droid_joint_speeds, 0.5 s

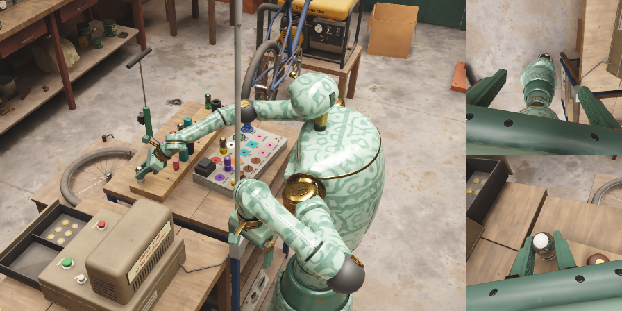R joints 89 1 -106 45 -124 37 32, 732 10 82, 68 28 -67, 38 -93 0, 28. L joints 84 126 -38 131 -118 153 -163, 152 452 334, 0 -1 -100, 90 -43 0, 110. Torso joints 348. Base. Camera -83 1302 1390, 24 -73 -64, -95 -31 0

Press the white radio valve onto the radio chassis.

[0.18, 0.15, 0.00, 0.31, -0.04, 0.15, 0.07, 0.99, 0.00, 0.00, 0.00, 0.00, 0.00, 0.00, 0.00, 0.00, 0.000, 0.000, 0.000, 0.000]
